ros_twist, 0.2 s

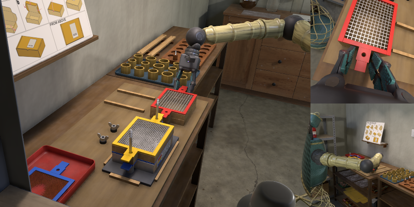R 677 -293 61, 0 50 -87, 100 1 0, 50. Base. Camera 357 951 675, 30 -83 -48, -93 -37 6

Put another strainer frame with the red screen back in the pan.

twist: {linear: {x: -0.003, y: 0.000, z: 0.002}, angular: {x: 0.00, y: 0.00, z: 0.00}}
gripper: {position: 0.010}
cmd_vel: {linear: {x: 0.000, y: 0.000}, angular: {z: 0.00}}
